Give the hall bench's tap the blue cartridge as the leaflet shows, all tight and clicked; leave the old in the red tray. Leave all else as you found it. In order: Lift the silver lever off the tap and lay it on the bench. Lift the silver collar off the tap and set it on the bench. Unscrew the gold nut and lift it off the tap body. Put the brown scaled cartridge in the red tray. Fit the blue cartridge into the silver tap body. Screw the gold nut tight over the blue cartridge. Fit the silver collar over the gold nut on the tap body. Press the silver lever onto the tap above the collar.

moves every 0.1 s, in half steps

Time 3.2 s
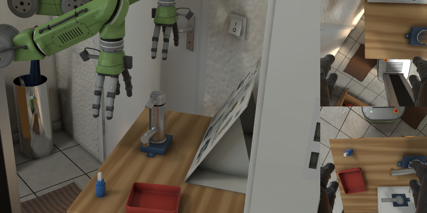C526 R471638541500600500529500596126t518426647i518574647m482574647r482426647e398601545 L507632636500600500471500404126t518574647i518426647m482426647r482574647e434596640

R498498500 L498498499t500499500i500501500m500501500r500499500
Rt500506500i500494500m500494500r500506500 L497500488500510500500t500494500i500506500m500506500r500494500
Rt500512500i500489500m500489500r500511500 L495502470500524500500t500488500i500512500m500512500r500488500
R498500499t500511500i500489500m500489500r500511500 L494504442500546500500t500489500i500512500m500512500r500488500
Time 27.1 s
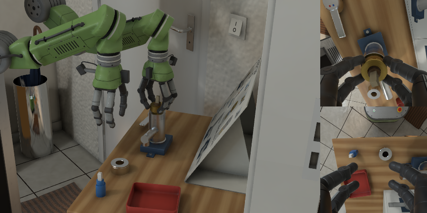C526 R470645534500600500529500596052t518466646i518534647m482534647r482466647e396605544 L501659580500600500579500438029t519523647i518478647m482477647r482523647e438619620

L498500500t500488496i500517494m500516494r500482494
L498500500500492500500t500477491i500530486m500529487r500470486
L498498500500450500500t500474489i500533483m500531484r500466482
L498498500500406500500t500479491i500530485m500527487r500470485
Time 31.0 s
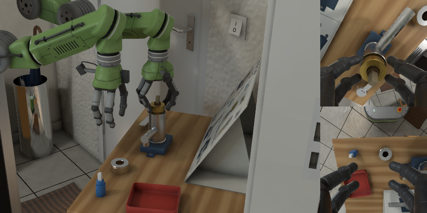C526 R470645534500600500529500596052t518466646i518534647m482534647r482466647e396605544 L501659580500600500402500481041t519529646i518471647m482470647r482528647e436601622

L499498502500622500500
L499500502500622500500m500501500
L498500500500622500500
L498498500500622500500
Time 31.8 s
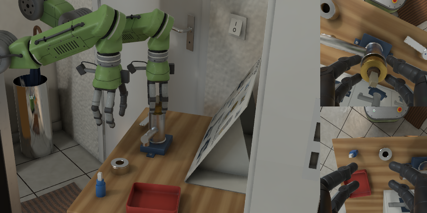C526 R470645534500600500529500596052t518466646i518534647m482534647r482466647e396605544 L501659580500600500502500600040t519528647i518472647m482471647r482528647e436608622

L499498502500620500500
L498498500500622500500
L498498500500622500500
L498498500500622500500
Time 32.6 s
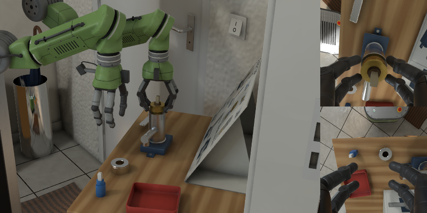C526 R470645534500600500529500596052t518466646i518534647m482534647r482466647e396605544 L501659580499600500597501477040t519528647i518472647m482471647r482528647e438615621

L498498500500612498500
L498498500500572498500
L498498500500528500500
hold
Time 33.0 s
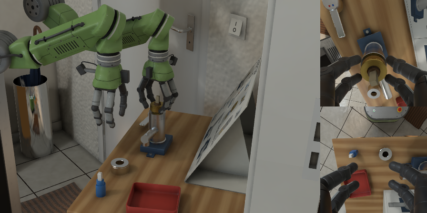C526 R470645534500600500529500596052t518466646i518534647m482534647r482466647e396605544 L501659580500600500579500438040t519528647i518472647m482471647r482528647e438617620

hold
Lt500496500i500503500m500503500r500497500
Lt500494500i500508500m500506500r500495500
Li500505500r500495500
Lt500494500i500505500m500506500r500495500
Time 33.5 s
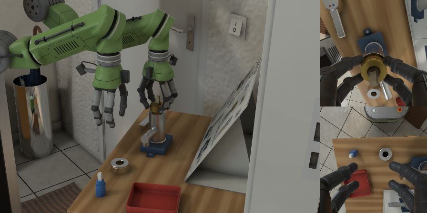C526 R470645534500600500529500596052t518466646i518534647m482534647r482466647e396605544 L501659580500600500579500438030t519523647i518477647m482476647r482525647e438617620

Lt500499500i500505500m500506500r500495500
Lm500501500r500495500
Lt500486495i500518494m500519493r500482494
L498500500500492500500t500476490i500530486m500531485r500470486
L498500500500450500500t499478491i500526487m500528487r500473487
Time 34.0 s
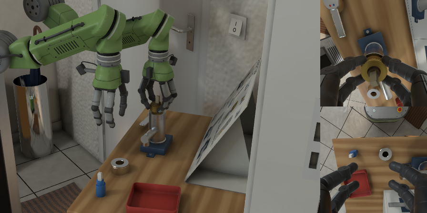C526 R470645534500600500529500596052t518466646i518534647m482534647r482466647e396605544 L501659580500600500580500440022t519519646i518481646m482480646r482520646e438617620

L498498500500406500500t499484493i500522490m500523490r500477490
L498496500500382500500t499485494i500521491m500522491r500479491
L498496500500378500500i500522490m500523490r500477490
L498496500500378500500t499483493i500524489m500525489r500475489
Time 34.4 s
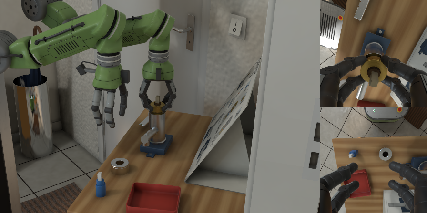C526 R470645534500600500529500596052t518466646i518534647m482534647r482466647e396605544 L501659580499600500599501513022t520519646i518481646m482481646r482520646e437613621

L498496500500378500500i500525489
L499496502500378500500i500524489
L499496502500378500500m500524490r500476490
L499496502502378500500t498484494i500523490r500477490
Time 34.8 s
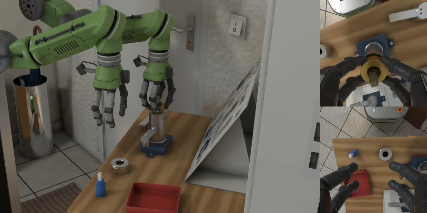C526 R470645534500600500529500596052t518466646i518534647m482534647r482466647e396605544 L501659580500600500553501585021t520518646i518481646m482481646r482520646e436609622

L497496503502378500500
L497496503500378500500m500523490
L499496502500378500500t499485494i501522491
L497496503500378500500m501522491r501478491
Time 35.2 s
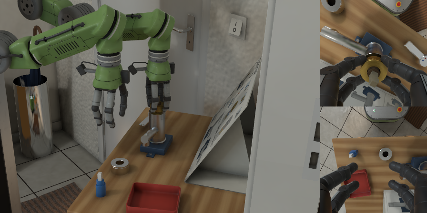C526 R470645534500600500529500596052t518466646i518534647m482534647r482466647e396605544 L501659580500600500467500594022t519519646i518481646m482480646r482520646e436604622

L497496503500378500500i501521491
L497498503500378500500
L496496501500378500500
L496496501500378500500
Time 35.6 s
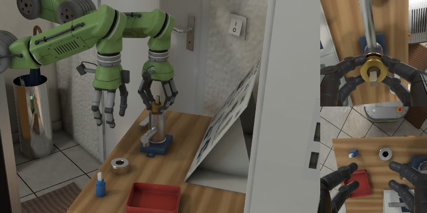C526 R470645534500600500529500596052t518466646i518534647m482534647r482466647e396605544 L501659580500600500406500534022t520519646i518481646m482480646r482520646e436599622

L496496501500378500500
L496496501500378500500
L496498501500378500500t498486494i501521491m501521491r501479491
L496498501500378500500
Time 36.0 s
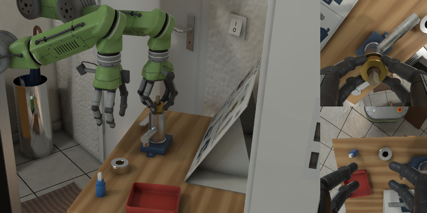C526 R470645534500600500529500596052t518466646i518534647m482534647r482466647e396605544 L501659580500600500409500458022t520519646i518481646m482480646r482520646e435594622

L496496501500386500500
L496496501500428500500t499485494i501522491m501522491r501478491
L496498501500472500500
Li501522490m501523490r501477490
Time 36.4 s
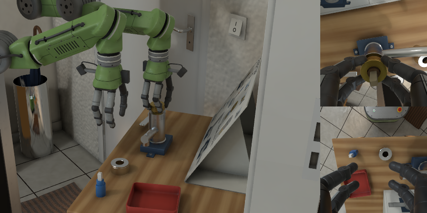C526 R470645534500600500529500596052t518466646i518534647m482534647r482466647e396605544 L501659580500600500454500411022t519519646i518481646m482480646r482520646e435592622

Lt499487495i501519492m501519493r501481492
Lt499490496i501515494m501516494r501485494
L496496501500502500500t500496499i500505499m500505499r500495499
Lt500501500i500499500m500499500r500501500
Lt500501500i500499500m500499500r500501500e501506498
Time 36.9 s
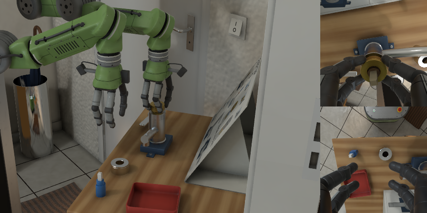C526 R470645534500600500529500596052t518466646i518534647m482534647r482466647e396605544 L501658580500600500454500411025t520520646i518479646m482479646r482521646e435592622

Lt499502500i500499500m500499500r500501500
Lt499502500i500499500m500498500r500502500
L498500500500508500500t499506500i500495500m500495500r500506500
L498500500500550500500t499507500i500494500m500493500r500507500
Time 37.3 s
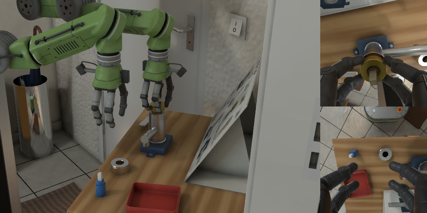C526 R470645534500600500529500596052t518466646i518534647m482534647r482466647e396605544 L501659580500600500449500414033t519525647i518476647m482475646r482525646e435592622

L498498500500594500500i500494500r500504500
L499498502500618500500t500502500i500497500m500498500
L499500502500622500500
L499500502500622500500
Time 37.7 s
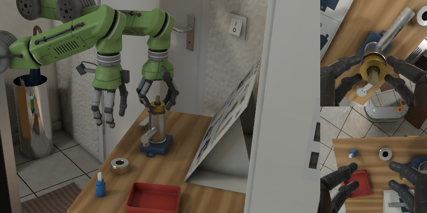C526 R470645534500600500529500596052t518466646i518534647m482534647r482466647e396605544 L501658580500600500402500481041t519528647i518471647m482472647r482528646e435595622

L498500500500622500500i500501500
L498498500500620500500
L498498500500622500500
L498500500500622500500
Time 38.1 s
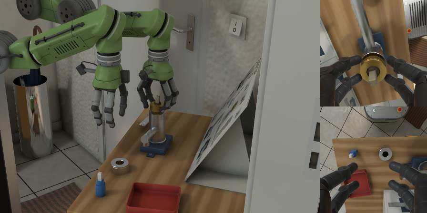C526 R470645534500600500529500596052t518466646i518534647m482534647r482466647e396605544 L501658581500600500423500564040t519528647i518472647m482472647r482528646e435599622

L498500500500622500500
L498498500500622500500
L499498502500622500500
L498498500500620500500
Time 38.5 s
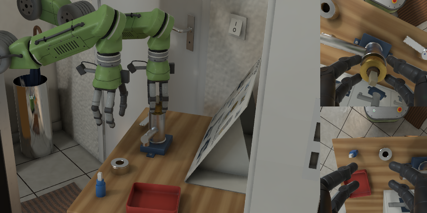C526 R470645534500600500529500596052t518466646i518534647m482534647r482466647e396605544 L501658581500600500502500600040t519528647i518472647m482472647r482528646e436603622

L498498500500620500500
L498498500500622500500
L498500500500622500500
L499500502500620500500
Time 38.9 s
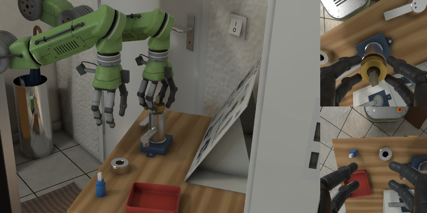C526 R470645534500600500529500596052t518466646i518534647m482534647r482466647e396605544 L501659581500600500578500562040t519528647i518472647m482472647r482528646e436606622

L498498500500622500500
L498498500500622500500
L498498500500614500500
L498500500500572500500
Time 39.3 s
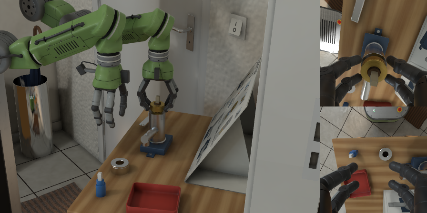C526 R470645534500600500529500596052t518466646i518534647m482534647r482466647e396605544 L501658581500600500600500491040t519528647i518472647m482472647r482528646e437610621

L498498500500528500500
hold
hold
Lt500497500i500503500m500503500r500498500
Lt500495500i500505500m500505500r500495500
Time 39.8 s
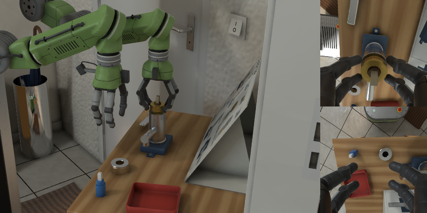C526 R470645534500600500529500596052t518466646i518534647m482534647r482466647e396605544 L501658580500600500598501479037t519527647i518473647m482473647r482527646e437610621

Lt500495500i500505500
Lt500495500i500505500m500505500r500495500
Lt500495500i500505500m500505500r500495500
Lm500505500r500501500
Lt500493498i500511497m500510497r500489497
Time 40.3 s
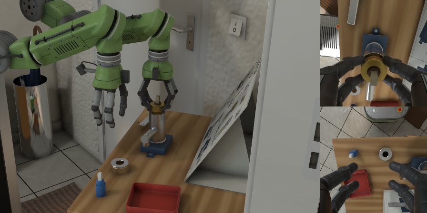C526 R470645534500600500529500596052t518466646i518534647m482534647r482466647e396605544 L501658580500600500598500479028t519521647i518478647m482478647r482523647e437610621

L498500500500492500500t500480491i500530486m500529487r500470487
L498500500500450500500t499469484i500542475m500541476r500456475
L498498500500406500500t499474487i500536480m500536481r500462480
L499496502500382498500t499477489i500533483m500532483r500467483
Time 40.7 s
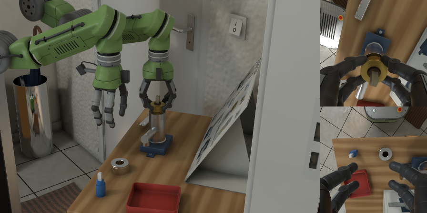C526 R470645534500600500529500596052t518466646i518534647m482534647r482466647e396605544 L501659580499600500599501513021t520518646i518481646m482482645r482520646e437608621

L499496502500378498500t499479490i500531484m500530485r500469485
L499496502500378500500t499480491i500530485m500529486r500471486
L499496502500378500500t498481491i500529486m500528486
L499496502500378500500t498482492i500528487m500527487r500472487
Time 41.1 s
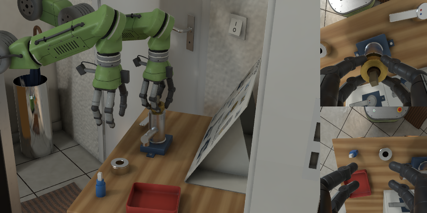C526 R470645534500600500529500596052t518466646i518534647m482534647r482466647e396605544 L501659580500600500552500585021t520518645i518481646m482481646r482520646e436604622

L499496502500378500500
L499494502500378500500
L497494503500380500500
L497494503500380500500e502490500
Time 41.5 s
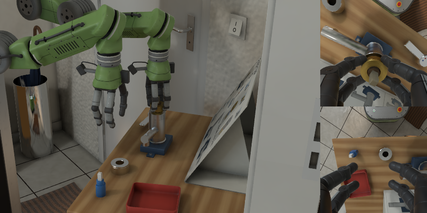C526 R470645534500600500529500596052t518466646i518534647m482534647r482466647e396605544 L501658580500600500467500594021t520518646i518481646m482481646r482520646e435600622

L497494503500378500500e502498500
L497494503500378500500e504502499
L497494503500378500500e504498499
L497494503500378500500i501527487m501526487r501473487e504502499
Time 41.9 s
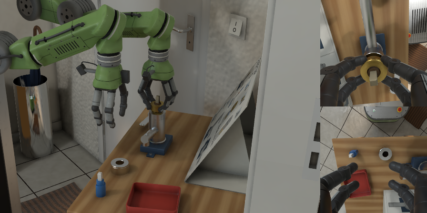C526 R470645534500600500529500596052t518466646i518534647m482534647r482466647e396605544 L501658580500600500406500534021t520519646i518481646m482481646r482520646e435600622

L497494503500378500500
L496494501500378500500
L496494501500378500500
L496494501500378500500
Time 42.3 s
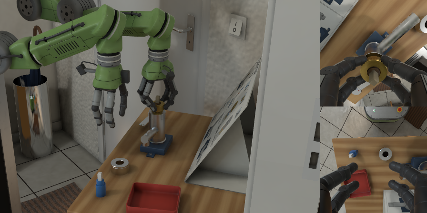C526 R470645534500600500529500596052t518466646i518534647m482534647r482466647e396605544 L501658580500600500415500448021t520518646i518481646m482481645r482520646e435597622

L496496501500386500500i501528486m501527487r501472487
L499498502500428500500
L498500500500472500500
hold
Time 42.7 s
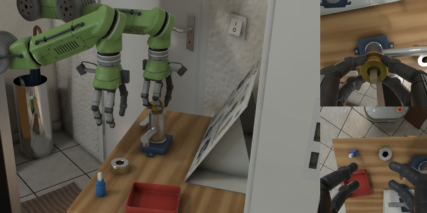C526 R470645534500600500529500596052t518466646i518534647m482534647r482466647e397605544 L501658581500600500454500411021t520518646i518481646m482481645r482520646e435594622

hold
Rt500503500i500497500m500497500r500503500 L499478502e502498500
Rt500508500i500491500m500491500r500509500 L498458500e502496500
Rt500512500i500488500m500488500r500512500e502498500 L498442500e503496497
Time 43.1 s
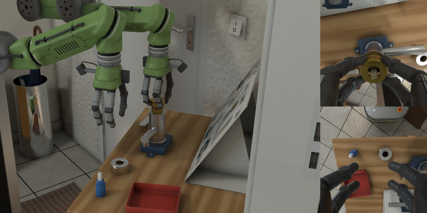C526 R470645534500600500529500596046t518469647i518531647m482532647r482468647e396606544 L501654581500600500454500411021t520518646i518481646m482481645r482520646e435593622

R499496502t500508500i500492500m500491500r500509500e502496500 L499434502e507496496
R505480511t500510498i500485496m500485496r500515496e511492501 L508424515e516494498
R515466525t500501500i500498500m500498500r500502500e523488502 L522428531t498481492i501529487m501528487r501472487e523494500
R538472552t500506498i500491497m500491497r500509497 L543462557i501529487m501528487r501472487
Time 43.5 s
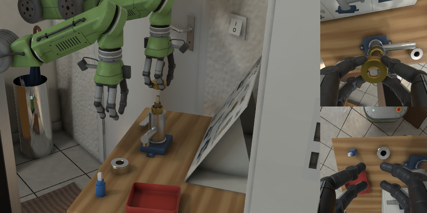C526 R471642536500600500529500596021t518481646i518517645m482518645r482482645e399604544 L503639583501600500454500411021t520518646i518481646m482481645r482520646e437592622

R560488582t500516494i500478491m500478491r500522491 L559504578i501529487m501528487r501472487
R572496597t500502500i500497500m500497500r500503500 L565528587i501528486m501527487r501472487
R575498603t500495502i500508503m500508503r500492503e572482531 L566534589i501528487m501527487r501472487
R573498601t500490504r500487505 L563534587t499482492i501528487m501527487r501473487
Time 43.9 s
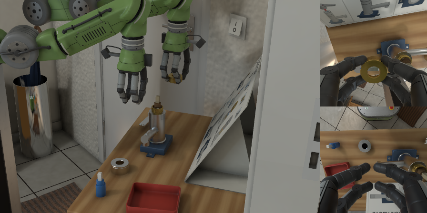C526 R486640554499600499529501596010t518485645i518511644m482512644r482488644e413601549 L516643600499600500454500411021t519519646i518481646m482481645r482520646e445594626

R571498602 L561532586i501528487m501527488r501473488
R570498598 L558532584i501528487m501527488r501473488
R567500593 L557530578t498482492i501528487m501527487r501473487
R548512566 L544524561i501528487m501527487r501473487
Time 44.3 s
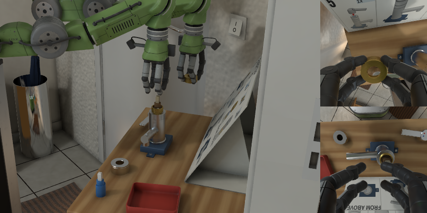C526 R501640575499600499529501596024t518480646i518520646m482520646r482481646e429598558 L530650617499600500454499411021t520519646i518481646m482481645r482520646e455596632

R526524537e525502516 L529514540i501528487m501527488r501473488
R508518515 L511506520i501528487m501527487r501472487
Li501528487m501527487r501472487
L495496497i501528487m501527487r501472487
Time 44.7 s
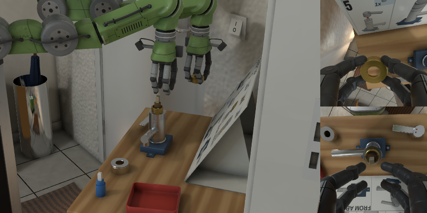C526 R505644580499600499529501596024t518480646i518520646m482520646r482481646e432598561 L534653623500600500454500411021t519519646i518481646m482481645r482520646e457597634

R497500497 Li501528487m501527487r501472487
Li502528487m502527487r502472487
Li502528487m502527487r502472487
Li502528487m502527487r502472487
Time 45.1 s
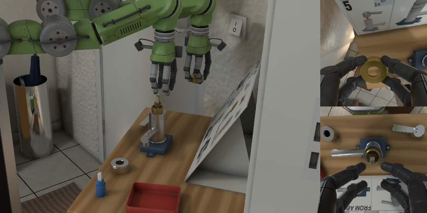C526 R505644580500600500529500596024t518480646i518520646m482520646r482481646e432599561 L534652623500600500454500411021t519519646i518481646m482481645r482520646e457597634

Li502528487m502527487r502472487
L497496497i502528487m502527487r502472487
Li502528487m502527487r502472487
Li502528487m502527487r502472487
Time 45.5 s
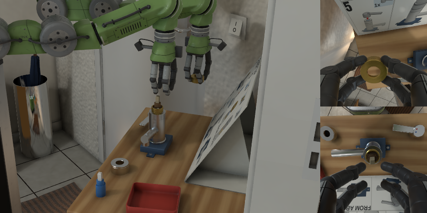C526 R505644580500600500529500596024t518480646i518520646m482520646r482481646e432599561 L534652623500600500454500411021t519519646i518481646m482481645r482520646e458597634

Li502528487m502527487r502472487
Li502528486m502527487r502472487
R497508497500502500500 Li502528486m502527487r502472487
R497524495 Li502528487m502527487r502472487
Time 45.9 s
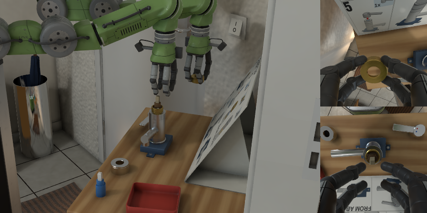C526 R505645580500600500530500595024t518480646i518520646m482520646r482481646e432599561 L534652623500600500454500411021t519519646i518481646m482481645r482520646e458597634

R497536495500502500500 Li502528487m502527487r502472487
R497538497 Lt498481492i502528487m502527487r502472487
R498528499 Li502528487m502527487r502472487
R498512499 Li502528487m502527487r502472487
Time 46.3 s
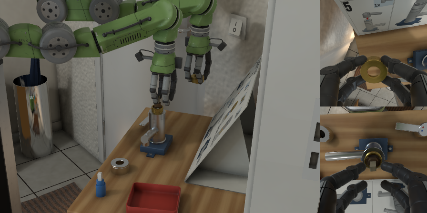C526 R505652579500600500530501595024t518480646i518520646m482520646r482481646e431603560 L534652623500600500454500411021t519519646i518481646m482481645r482520646e458597634

Li502528487m502527487r502472487
Lt498482492i502528487m502527487r502472487
Li502528487m502527488r502473488
Li502528487m502527488r502473488
Li502528487m502527487r502472487
R495498497 Li502528487m502527487r502472487
Li502528487m502527487r502472487
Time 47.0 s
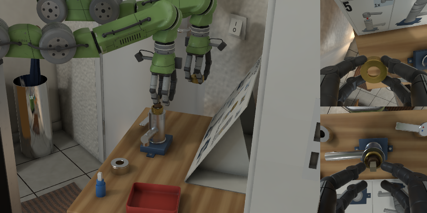C526 R505652579500600500530500595024t518480646i518520646m482520646r482481646e431603560 L534652623500600500454500411021t519519646i518481646m482481645r482520646e458597634

Li502528487m502527487r502472487
Li502528487m502527487r502472487
Li502528487m502527487r502472487
Rt500502500i500498500m500498500r500502500 Li502528487m502527487r502472487
Rt500505500i500496500m500496500r500505500 Li502528487m502527487r502472487
R498500499m500496500 Li502528487m502527487r502472487
Rt500505500i500496500m500496500r500505500 Li502528487m502527487r502472487
R498498499t500505500i500496500m500496500r500505500 Li502528487m502527487r502472487
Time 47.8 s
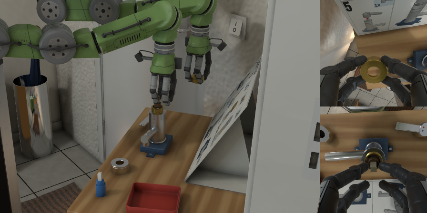C526 R505653579500600500530500595015t518485646i518516646m482516646r482485646e431604560 L534652623500600500454500411021t519519646i518481646m482481645r482520646e458597634

Rt500505500i500496500m500496500r500505500 Li502528487m502527487r502472487
Ri500496500m500496500r500504500 Li502528487m502527487r502472487
Ri500496500m500496500 Li502528487m502527487r502472487
Rt500505498i500493497m500493497r500507497 Li502528487m502527487r502472487
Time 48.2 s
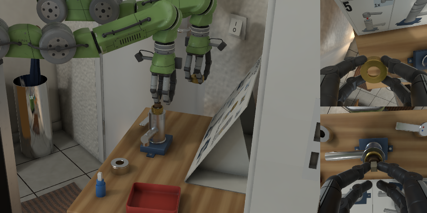C526 R505652579500600500530500595008t518489647i518513647m482512646r482490647e431603560 L534652623500600500454500411021t519519646i518481646m482481645r482520646e458597634

Rt500514493i500481491m500482491r500519490 Li502528487m502527487r502472487
Rt500521489i500473485m500475485r500526484 Li502528487m502527487r502472487
Rt500518490i500476487m500481489r500520488 Li502528487m502527487r502472487
Rt500517492i500476488r500519490 Li502528487m502527487r502472487
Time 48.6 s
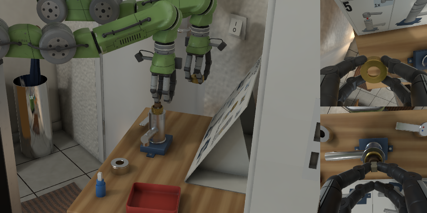C526 R505652579500600500530500595004t518491646i518511646m482506643r482496643e431603560 L534652623500600500454500411021t519519646i518481646m482481645r482520646e458597634

Rm500482491 Li502528487m502527487r502472487
Li502528487m502527487r502472487
Rr500518490 Li502528487m502527487r502472487
R498494499t500515492i500478489m500483491r500517491 Li502528487m502527487r502472487
